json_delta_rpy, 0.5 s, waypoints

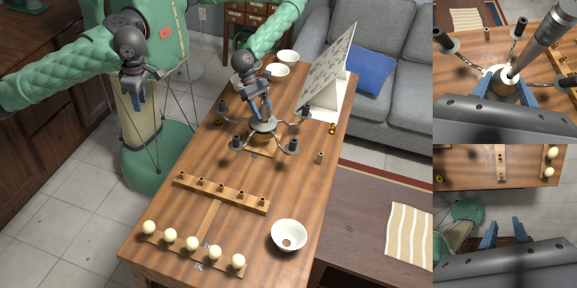R 468 -579 352, 0 0 -100, 34 -94 0, 32. L 729 -205 158, 63 -23 -74, -34 -94 0, 53. Camera 1130 -1229 1101, -36 60 -72, 85 52 1

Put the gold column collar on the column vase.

{"right": {"position": {"x": 0.6, "y": -0.2, "z": -0.3}}, "left": {"position": {"x": -8.5, "y": 3.6, "z": 10.3}, "grip": 0.64}}
